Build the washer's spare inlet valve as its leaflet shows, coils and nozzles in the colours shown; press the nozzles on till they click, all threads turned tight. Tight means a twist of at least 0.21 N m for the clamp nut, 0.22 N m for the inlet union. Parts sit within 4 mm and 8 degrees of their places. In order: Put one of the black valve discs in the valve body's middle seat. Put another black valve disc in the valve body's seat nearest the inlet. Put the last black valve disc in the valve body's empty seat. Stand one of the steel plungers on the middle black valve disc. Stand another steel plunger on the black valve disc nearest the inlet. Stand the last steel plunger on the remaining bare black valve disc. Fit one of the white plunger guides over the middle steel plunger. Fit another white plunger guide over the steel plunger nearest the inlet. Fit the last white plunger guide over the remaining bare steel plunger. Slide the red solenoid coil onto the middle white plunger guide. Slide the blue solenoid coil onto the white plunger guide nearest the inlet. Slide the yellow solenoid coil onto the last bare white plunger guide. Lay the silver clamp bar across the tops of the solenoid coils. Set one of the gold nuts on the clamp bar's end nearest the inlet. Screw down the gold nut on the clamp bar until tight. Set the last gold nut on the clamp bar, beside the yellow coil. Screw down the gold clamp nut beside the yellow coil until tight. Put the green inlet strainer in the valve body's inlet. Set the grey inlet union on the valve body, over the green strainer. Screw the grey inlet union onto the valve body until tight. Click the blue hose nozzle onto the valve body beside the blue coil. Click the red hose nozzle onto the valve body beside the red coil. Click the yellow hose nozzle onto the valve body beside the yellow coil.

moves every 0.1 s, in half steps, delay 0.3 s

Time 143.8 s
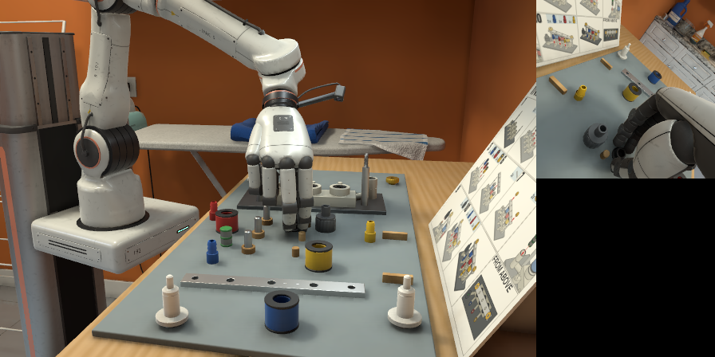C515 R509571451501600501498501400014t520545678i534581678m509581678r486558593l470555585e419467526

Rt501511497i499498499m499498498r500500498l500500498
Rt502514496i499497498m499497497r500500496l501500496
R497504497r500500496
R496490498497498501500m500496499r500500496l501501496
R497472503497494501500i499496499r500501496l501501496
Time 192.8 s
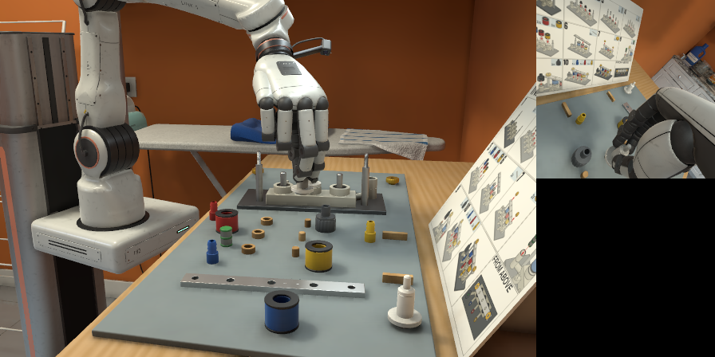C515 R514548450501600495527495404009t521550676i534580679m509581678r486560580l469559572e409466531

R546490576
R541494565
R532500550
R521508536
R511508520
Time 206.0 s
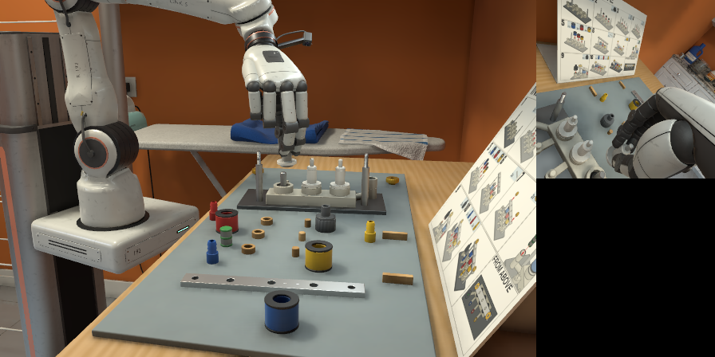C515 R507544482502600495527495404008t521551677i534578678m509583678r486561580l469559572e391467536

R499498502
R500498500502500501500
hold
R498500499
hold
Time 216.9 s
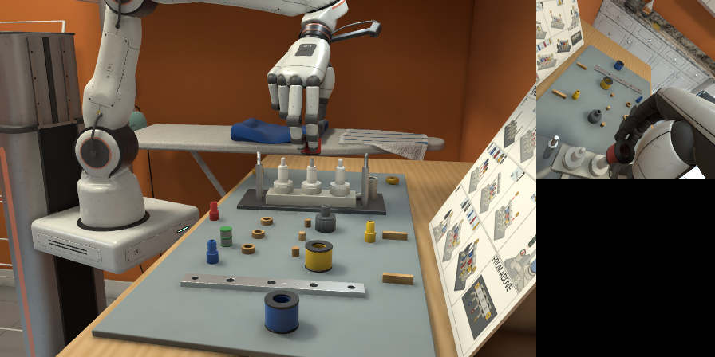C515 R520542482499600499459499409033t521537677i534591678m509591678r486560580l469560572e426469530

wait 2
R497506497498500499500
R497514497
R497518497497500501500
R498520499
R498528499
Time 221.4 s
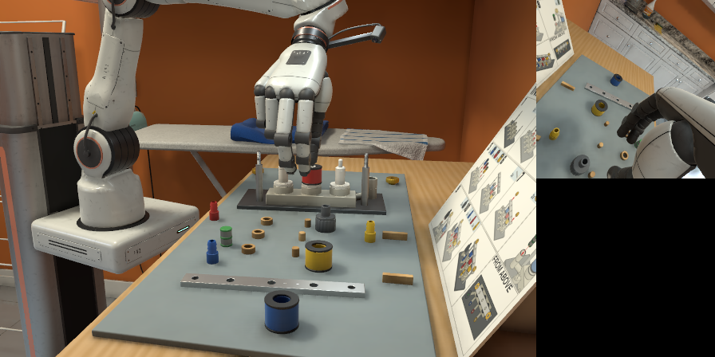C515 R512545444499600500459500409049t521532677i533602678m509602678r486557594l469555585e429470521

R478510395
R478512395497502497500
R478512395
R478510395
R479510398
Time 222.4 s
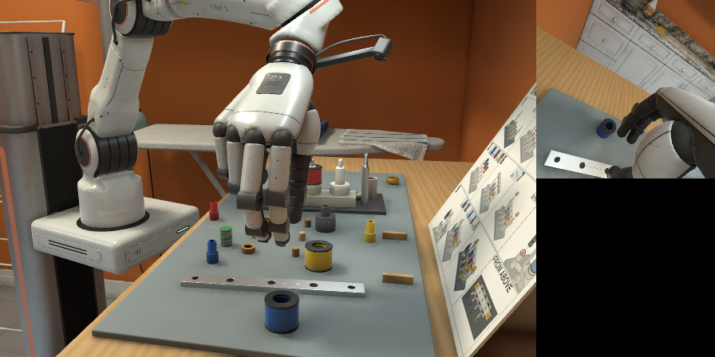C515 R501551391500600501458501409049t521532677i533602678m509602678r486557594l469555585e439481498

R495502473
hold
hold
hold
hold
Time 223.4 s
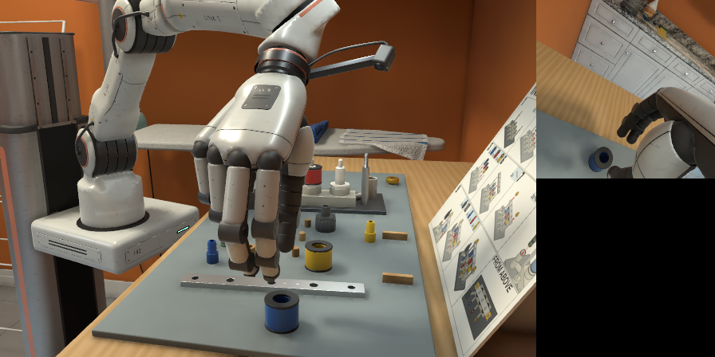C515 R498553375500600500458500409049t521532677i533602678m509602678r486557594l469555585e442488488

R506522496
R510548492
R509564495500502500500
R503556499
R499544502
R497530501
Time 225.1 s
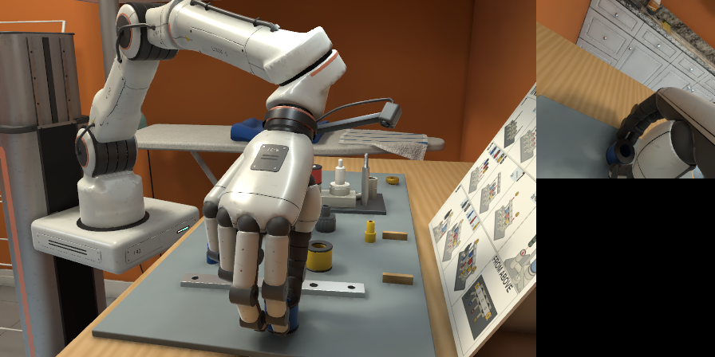C515 R500570374500600500457500410039t521537677i533596678m509597678r486557594l469555585e444491486

Rm500498500
Rt501506499i500497499m500499499r500500499l501500499
Rt501510498i500495500m499498499r500500496l501501496
R501490507t500506499i500496500m499498499
R503474512t500506499r500500496l501501496
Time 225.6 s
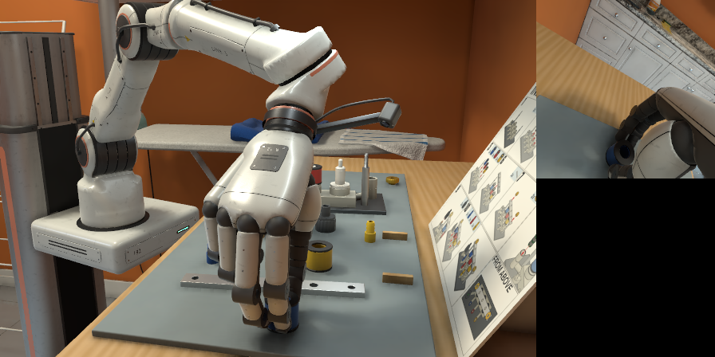C515 R500570374500600500457500410035t521535677i533591678m509590678r486557594l469555585e444491486

R509462533t500506499i499496499m500497499r500500496l500501497
R516460560t501508499i499495499r500500496l500501497
R523466583t501508498i499495498m500496498r500501496l500501497
R528470597t501509498i499494498r500501496l501501497
R530474602502498501500t501510497r499501496l500501497
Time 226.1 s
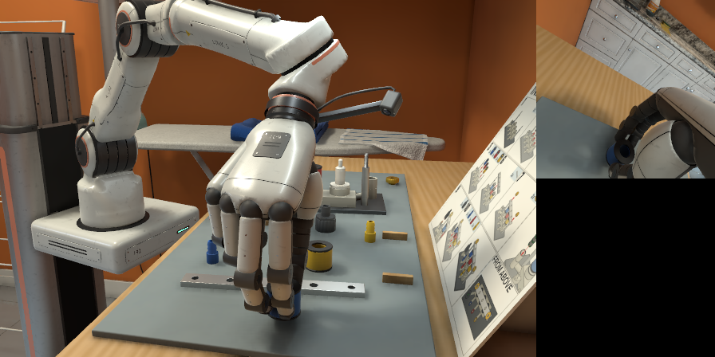C515 R501565377500600500457500410032t521537677i534590678m508591678r486557589l470557579e443489488

R530474602t501510498r499501496l500501497
R530474602r499501497l500501497
R529476599
R528476601r500502498
R528476601
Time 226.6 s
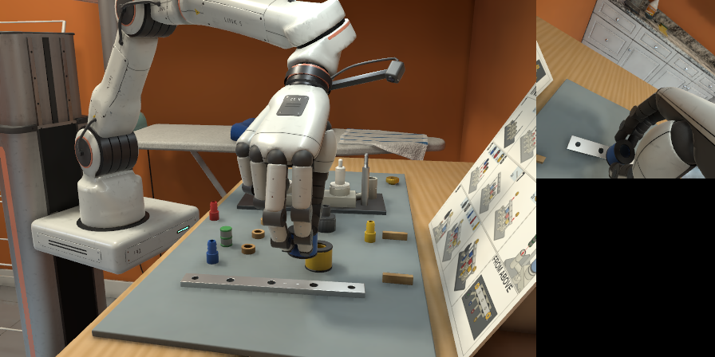C515 R509558402500600499458499409031t521537676i534589678m509590677r486558582l469559575e440480503

R530474602
R530474602
R529474599502498501500
R529476599
R529476599
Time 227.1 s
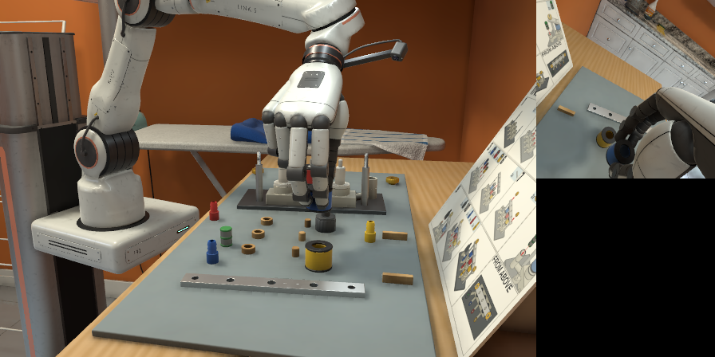C515 R517551429500600499458499409032t521537676i534589678m509590677r486560580l469559573e438475514

R528476601
R528476597
R527476594
R526482587504498502500
R522486576
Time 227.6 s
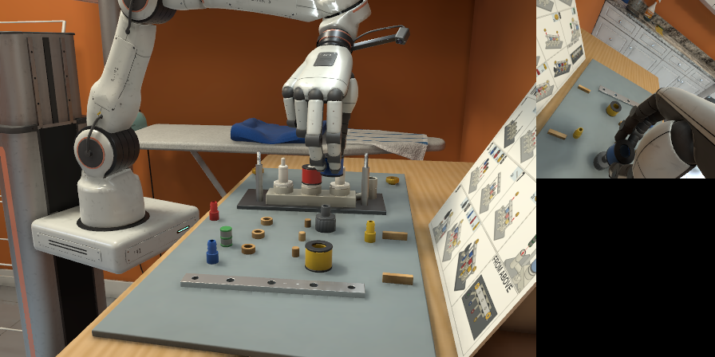C515 R526545456500600498459498409032t521537676i534589678m509590677r486560580l469559573e437473523

R517496559
R510504540
R504506524
R500502509503500499500
hold
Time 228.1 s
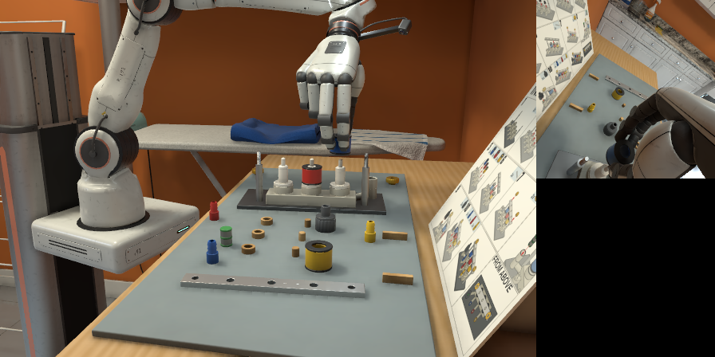C515 R533541477500600498459498409032t521537676i534589678m509590677r486560580l469559572e440474528

hold
hold
Ri499494498m500497500r499501499
hold
R495496497
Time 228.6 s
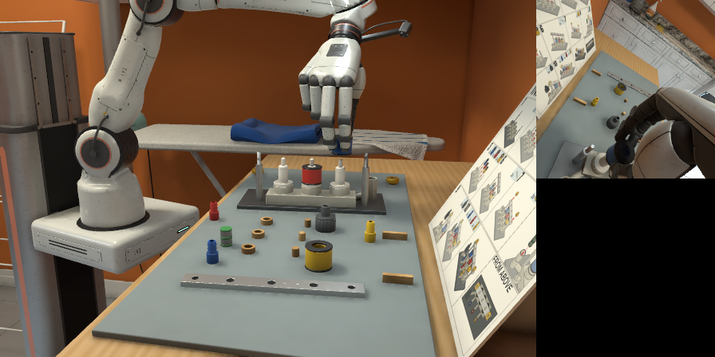C515 R534542480500600500459500409032t521537676i534589678m509590677r486560580l469559572e440474528

hold
hold
hold
R497504497499500502500
R497508497
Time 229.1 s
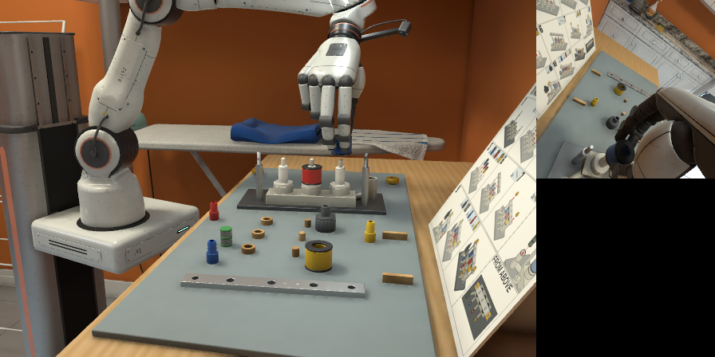C515 R534542480500600500459500409032t521537676i534589678m509590678r485561580l469559572e440474528

R497508497501500503500
R497508497500500504500
R496514498499500502500
R497520501
R496526500
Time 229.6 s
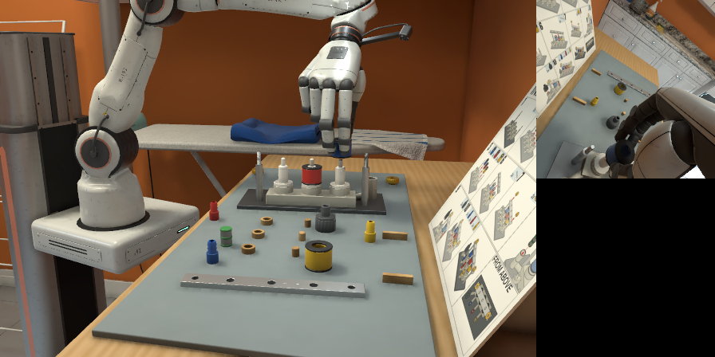C515 R534543480498600500459499409032t521537676i534589678m509590678r485561580l469559572e441474528

R496532498
R498534499
R498532499
R498528499
R498520499
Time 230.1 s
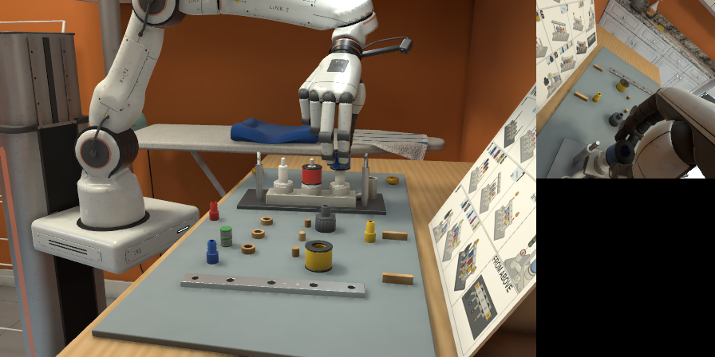C515 R533550479497600499459498409032t521537676i534589678m509590678r485561580l469559572e442475528

R496510500
hold
hold
hold
Rt501505499i499497499m500499499
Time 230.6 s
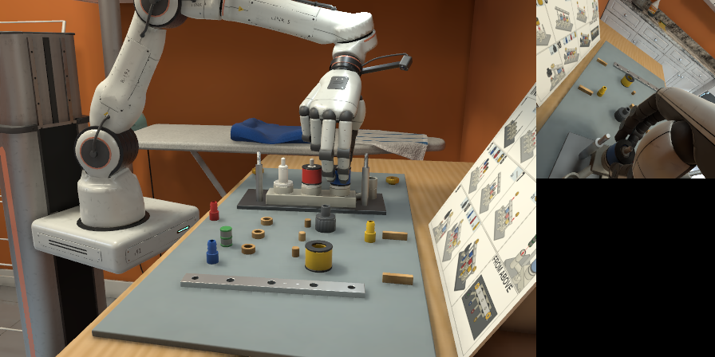C515 R533557479497600499460498409031t521537676i534589678m509590678r485561580l469559572e443475528

Rt500499500i500499500m500499500l500500501
Ri500501500m500501500l500500501
Rt500498500i500502500m500502500l501500500
Rt500498500i500503500m500503500l501500500
Rt500497500i500503500m500503500
Rt500495500i500507500m500508500r501497504l501498503
Rt501498500i500507500r501496505l500499505
Rt501500500r500499507l501497507
Rr500499505l500499503
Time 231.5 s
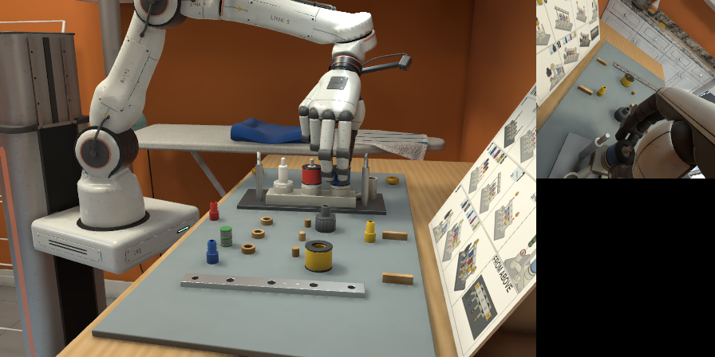C515 R533557479497600499459498409039t521533676i534593678m509594678r485561580l469559573e443475528

Rl502497505
Rr500500503l501498504
Rr500500503
Rr500500503l500500502
Rr500500503l500501502
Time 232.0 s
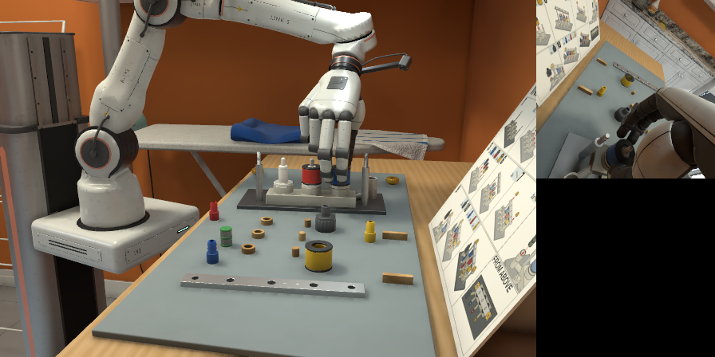C515 R533557479497600499459498409046t521532676i534600678m509600678r486557588l470555581e443475528

R498488499t500499500i500502500m500502500r500500503
R498468499
R493448490
R488436474r500500501
R482446448500498500500
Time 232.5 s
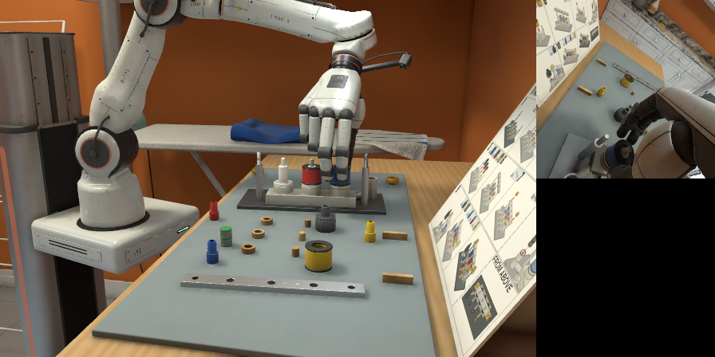C515 R533556479497600499459498409048t521532676i534601678m509601678r486557593l469555585e443475528

R476472423
R468496406500498500500
R466510401
R468516402499498497500
R469516404
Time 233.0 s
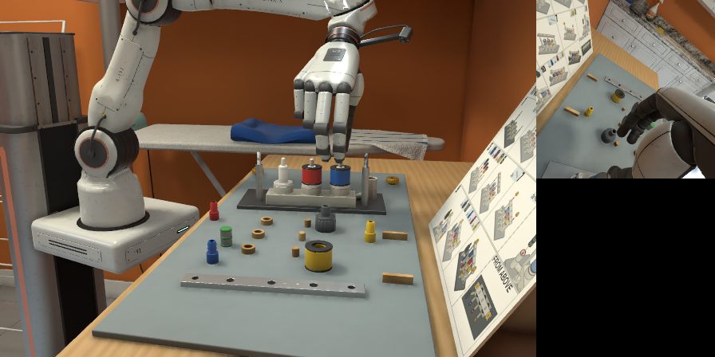C515 R529544466497600500460499408049t521532676i534602678m509602678r486557594l469555585e440474525

R467514404497498497500
R469516404
R469518404498498499500
R471516410498498499500
R474514418497498497500
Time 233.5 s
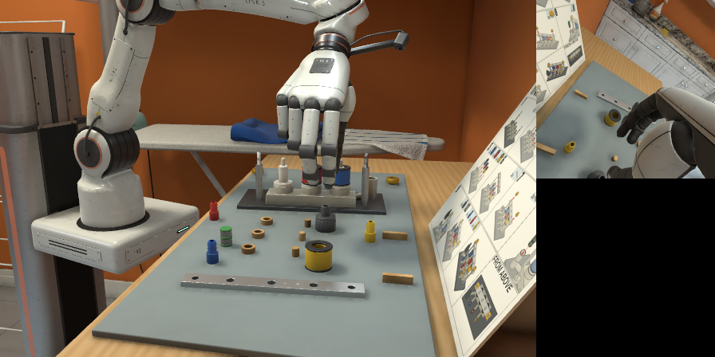C515 R521548440499600501462500407049t521532676i534602678m509602678r486557594l469555585e437474519

R477510430
R480508447
R487506461
R493504477
R495500491
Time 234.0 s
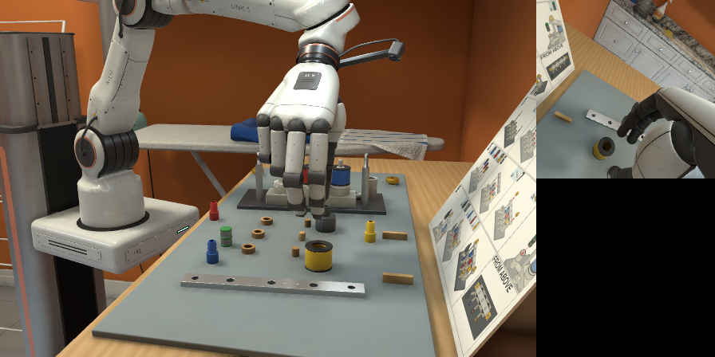C515 R514552418500600501464501407049t521532676i534602678m509602678r486557594l469555585e437476511

hold
hold
R500498500
R505512498
R512536497
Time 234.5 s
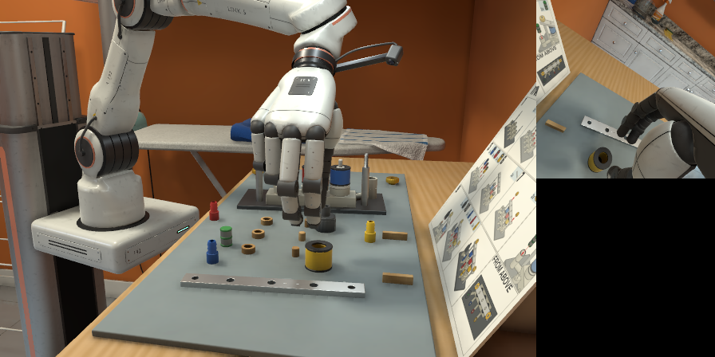C515 R512553413500600500464500407049t521532676i534602678m509602678r486557594l469555585e438476508

R512556497
R507560499
R500550500
R497538501
R497522501
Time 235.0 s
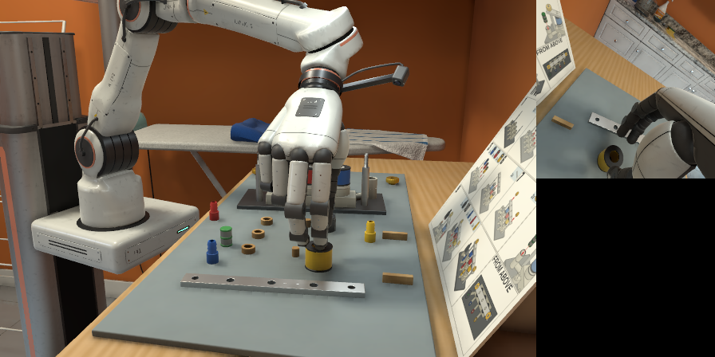C515 R515562412500600500464500407049t521532676i534602678m509602678r486557594l469555585e441478507

R500508500
hold
hold
R497498501
hold
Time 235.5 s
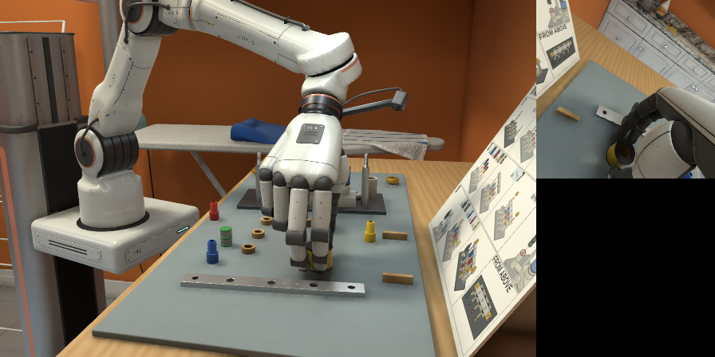C515 R515570412500600500464500407049t521532676i534602678m509602678r486557594l469555585e442479506

hold
R499498502
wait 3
Rt500505500i500496500m500494499
hold
Ri500496500m500495500
Rt500503500i500496500m500496500
Rt500499500i500496500m500496500
R497498501i500496500m500495500
Ri500496500m500496500
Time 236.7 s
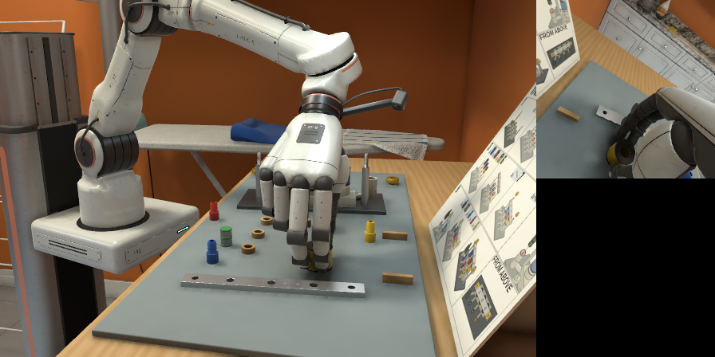C515 R515570412500600500464500407040t522536676i534598678m509596678r486557594l469555585e442479506

Ri500496500m500496500
Ri500496500m501500500
Ri500496500m500501500
Ri500495500
Rt500504500i500499500m500498500
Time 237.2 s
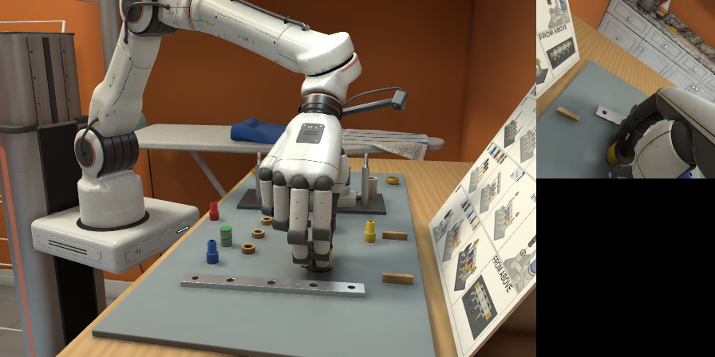C515 R515570412500600500464500407035t521535676i534592678m509591678r486557594l469555585e442479506

Rt500507499i499499499m500496499r500500496l501501497
Rt500506499m500497499l501501496
R497490505500498500500t500506499i499497499m500496499r500500496
R497474512t500507499i500496499r500500496l500501496
R495460531500496500500i500495499m500495499r500500496
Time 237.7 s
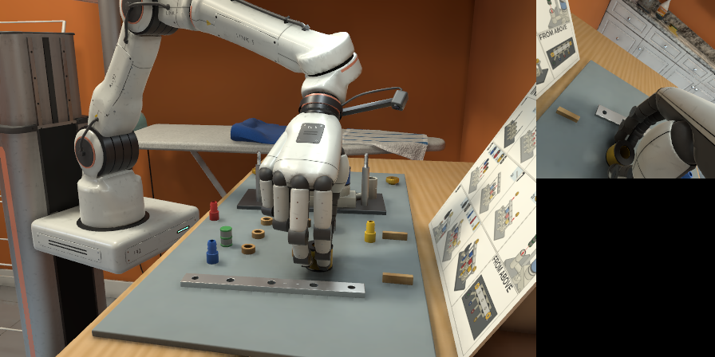C515 R515570412500600500464500407033t521535677i534589678m509590678r486557593l470556584e442479506

R491458558500494500500t501508499m500496499r500501496l501501497
R487460580500492500500t501509498m500495498r500501496l501501497
R484460592500490500500t501510498r500501496l500501497
R484462596502488501500t501511498i499495499r499501496l500501497
R484464596502488501500r499501497l500501497
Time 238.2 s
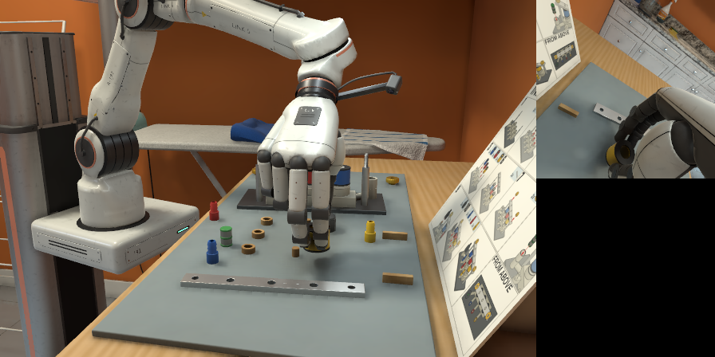C515 R514563419500600500467500406032t521536677i534589678m509589678r486557586l470557578e438476511

R484464596502488501500r499501497l500501497
R484464596502486501500m499495498r500502498
R484464596504486502500
R484464596504488502500
R485464599504488502500
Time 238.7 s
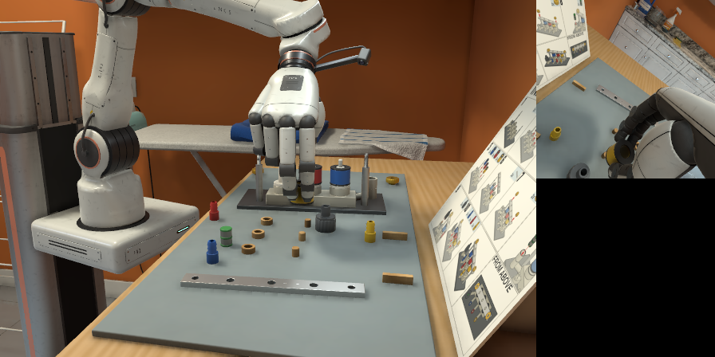C515 R511553445501600499477499403032t522537677i534589678m509590678r486559581l469559573e422468525

R486468593504488502500
R487474582504490502500
R489478572504494502500
R491488558504496502500
R493500539504496502500
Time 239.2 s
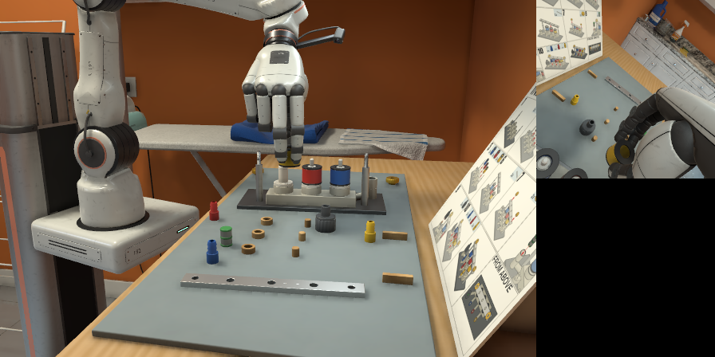C515 R508544471500600498489499401031t522537677i534589678m508589678r486560580l469559572e407466533

R496504522
hold
hold
hold
hold
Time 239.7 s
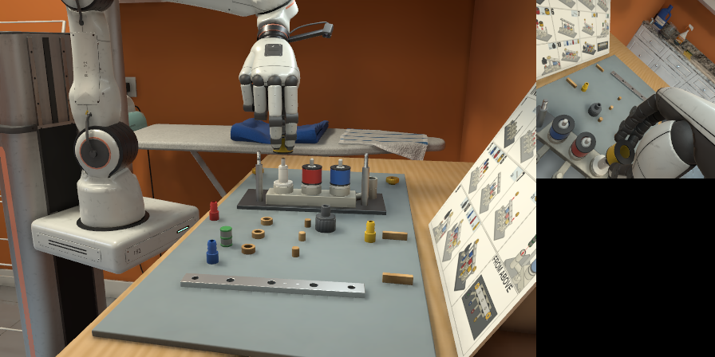C515 R506542485500600499493499400031t522537677i534589678m508589678r486560580l469559572e401466534

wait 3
R501500498
Rt500510497r499501499
hold
hold
R496504498499500497500
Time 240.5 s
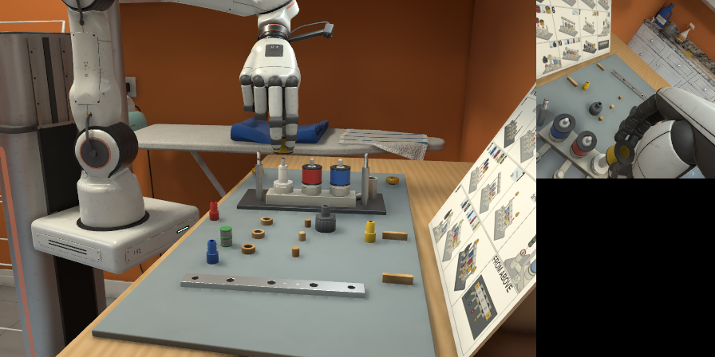C515 R506542485500600500493500400031t522537677i534589678m508589678r486560580l469559572e402466534

R495512497
R496518498
R498522499
R499528497
R498534499
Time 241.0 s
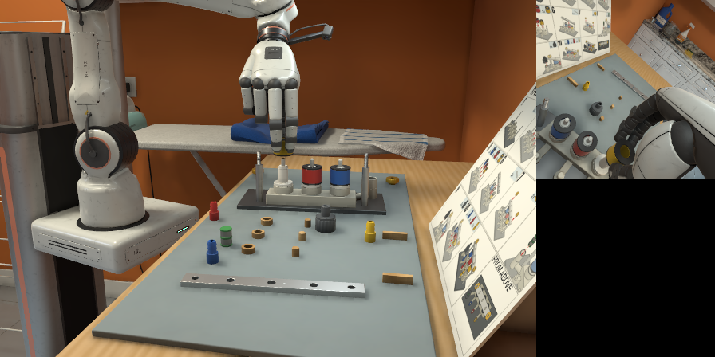C515 R506544484501600500493500400031t521537676i534589678m508589678r485561579l469560572e401466534

R498534499
R498534499
R498528499
R498520499
R498510499
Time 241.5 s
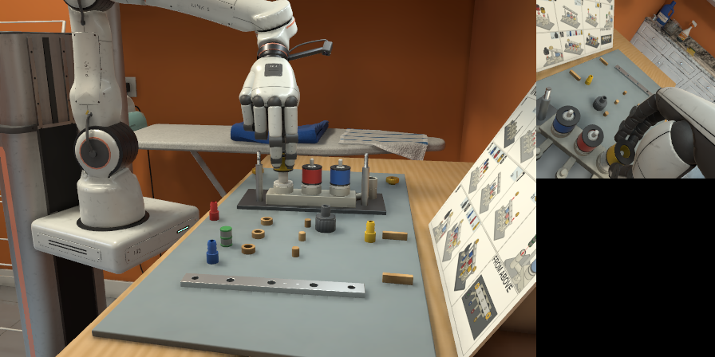C515 R506552484500600500493500400031t521537676i534589678m508589678r485561579l469560572e403466534

hold
hold
hold
hold
Rt500507499i499496499m500496499
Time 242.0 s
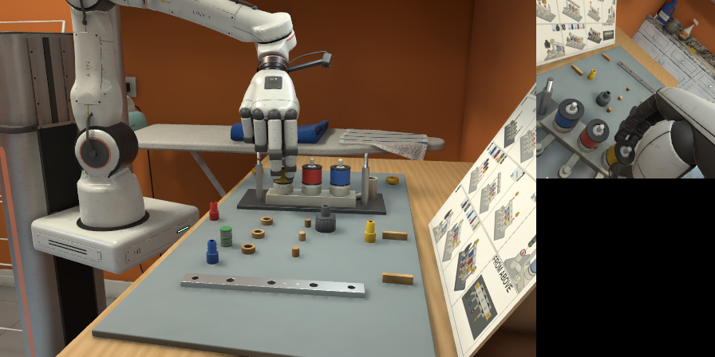C515 R506557484501600500493500400031t521537676i534589678m508589678r485561579l469560572e404466534

Rt500502500i500499500m500499500
Rt500499500i500501500m500501500
Rt500499500m500501500
Rt500499500i500502500m500502500
Rt500498500i500503500m500503500
Rt500494500i500507500m500507500r500499502l500499502
Rt500495500i500509500m500508500
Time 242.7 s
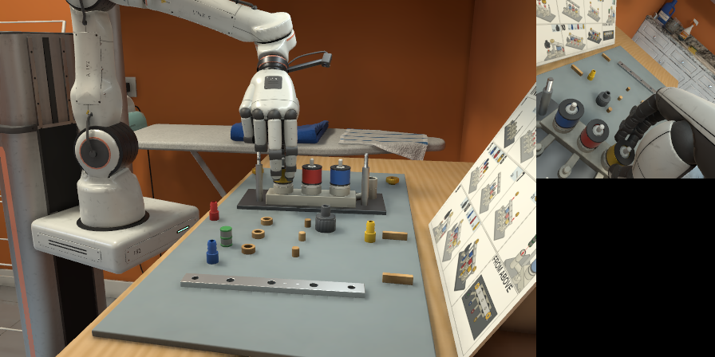C515 R506557484501600500493500400035t521535676i534590678m508591678r485561579l469560572e404466534

Rt500498500r500497509l501497507
Rt500502500r500498506l501498504
Rl501498507
Rt500502500r500500503l501499506
Rl501499506
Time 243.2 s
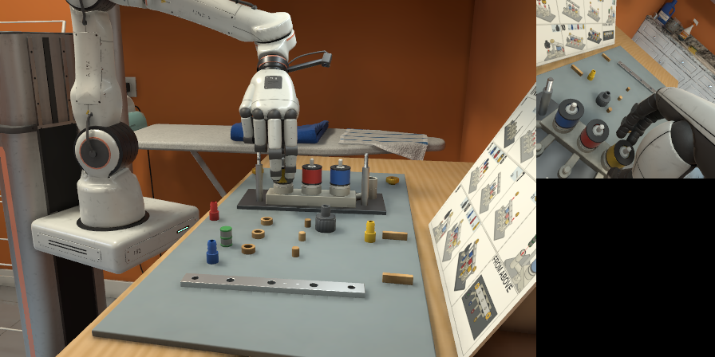C515 R506557484501600500493500400048t521531676i534600678m509600678r486558586l469557578e404466534

Rr500500503l501500503
Rr500500503
R500496500r500500503
R500478500r500500503
R498456499
R498440499
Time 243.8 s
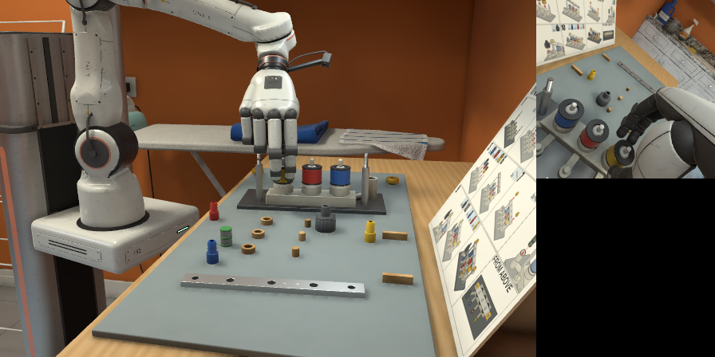C515 R506557484501600500493500400047t521532676i534600678m509600678r486558591l470556584e404466534

R498444499
R498466499
R498488499
hold
hold
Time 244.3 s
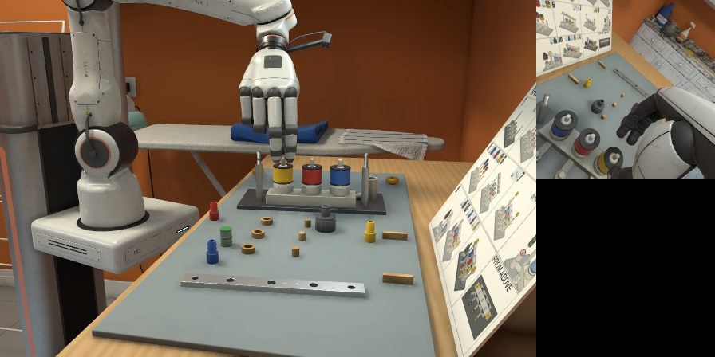C515 R506546484501600500493500400047t521532676i534600678m509600678r486558593l470556584e401466534

Rt500499501i499502501m500499499
Rt500489502i498514502m499488492
Rt500472502i495531502m499469468
Rt501462500i494539499m500463442
Rt501464497i492532496m499476444
Rt500477496i493518495m500495466
